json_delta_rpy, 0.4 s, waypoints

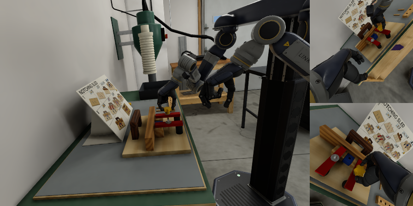R 485 -148 119, 0 1 -100, 95 -33 0, 23, tips 15 21 124, 15 73 125, 6 43 68, -10 40 61, -21 40 56. L 424 139 215, 0 0 -100, -77 64 0, 38, tips 15 -20 124, 24 -73 125, 7 -73 125, -10 -40 66, -21 -39 60. Base. Camera 775 545 417, -30 -90 -33, -93 35 -11

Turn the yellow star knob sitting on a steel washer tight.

{"right": {"position": {"x": -0.6, "y": -0.5, "z": -0.4}, "rotation": {"roll": -0.8, "pitch": 0.1, "yaw": 34.5}, "grip": 0.33, "thumb": {"thumb_x": 0.0, "thumb_y": -5.8, "thumb_z": 0.0}, "index": {"index_x": -0.1, "index_y": 5.7, "index_z": 0.0}, "middle": {"middle_x": 0.0, "middle_y": 0.0, "middle_z": 4.1}, "ring": {"ring_x": 0.0, "ring_y": 0.0, "ring_z": 2.1}, "little": {"little_x": -0.1, "little_y": 0.0, "little_z": 2.2}}, "left": {"position": {"x": -0.7, "y": -1.0, "z": 0.4}, "thumb": {"thumb_x": 0.1, "thumb_y": -0.1, "thumb_z": 0.0}, "index": {"index_x": 0.0, "index_y": -0.1, "index_z": 0.0}, "ring": {"ring_x": -0.1, "ring_y": -0.3, "ring_z": -0.2}, "little": {"little_x": 0.6, "little_y": 0.2, "little_z": -0.7}}}
